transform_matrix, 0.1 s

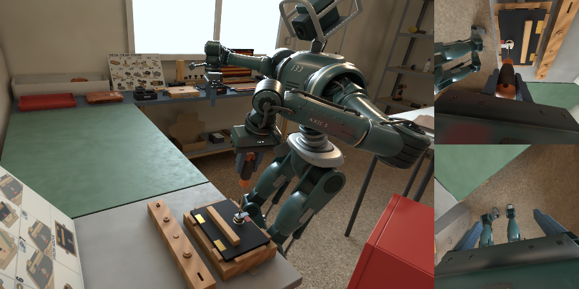R 388 -152 1054, 0 0 -100, 0 -100 0, 110. L 385 395 1034, 2 -27 -96, 100 10 0, 33. Base. Camera 600 962 1376, -20 -88 -43, -98 19 7
right matrix: 1.000 0.000 0.001 0.388 0.000 -1.000 0.000 -0.152 0.001 0.000 -1.000 1.054; gripper: 0.110
left matrix: -0.095 0.995 0.025 0.385 0.959 0.098 -0.266 0.395 -0.268 -0.002 -0.964 1.034; gripper: 0.033
base: 0.000 0.000 0.000

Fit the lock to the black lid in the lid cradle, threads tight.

right matrix: 1.000 0.000 0.000 0.388 0.000 -1.000 0.000 -0.151 0.000 0.000 -1.000 1.054
left matrix: 0.031 0.999 -0.010 0.386 0.963 -0.032 -0.267 0.394 -0.268 -0.002 -0.964 1.031; gripper: 0.000
